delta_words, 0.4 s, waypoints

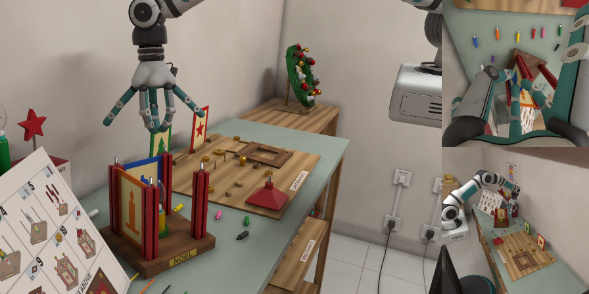R -130 299 947, 11 98 -14, 23 -16 -96, 20, tips 0 -18 147, 113 -37 129, 11 15 146, -10 15 147, -112 -36 129. Base. Camera 526, 2 34 94, 100 -6 0

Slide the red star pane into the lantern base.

R right 20 down 10 away 120 tipaway 6 cw 34 tipright 1 open 1t500500500i499501501m500499500r500501500l499500499 B500500500
